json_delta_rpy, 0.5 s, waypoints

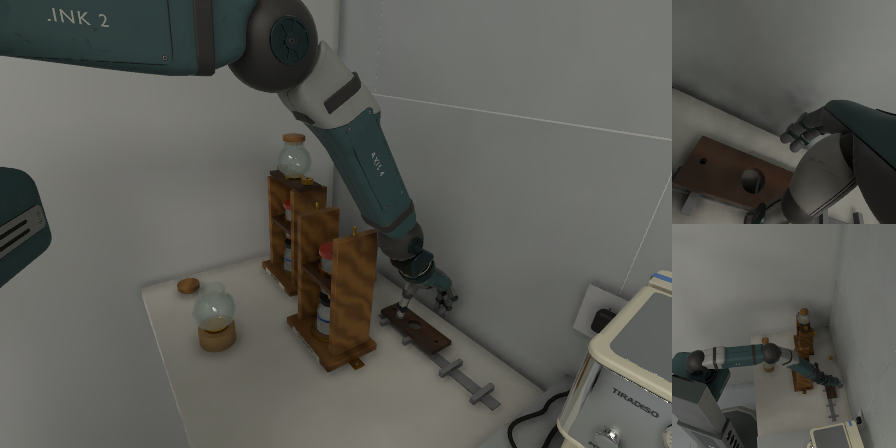R 378 -599 69, 15 8 -99, 23 -97 -4, 79, tips 16 -1 124, 21 94 125, 4 94 126. Base. Camera -214 -319 540, 90 -14 -41, -13 -99 4

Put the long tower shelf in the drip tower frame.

{"arm": {"position": {"x": 0.6, "y": -0.7, "z": -45.1}, "rotation": {"roll": -0.4, "pitch": -0.1, "yaw": 0.0}, "thumb": {"thumb_x": 0.1, "thumb_y": -0.7, "thumb_z": 0.6}, "index": {"index_x": 0.0, "index_y": 0.9, "index_z": 0.0}, "middle": {"middle_x": 0.0, "middle_y": 0.1, "middle_z": 0.0}}, "base": {"forward": 0.1, "left": 0.0, "turn_left": 0.0}}
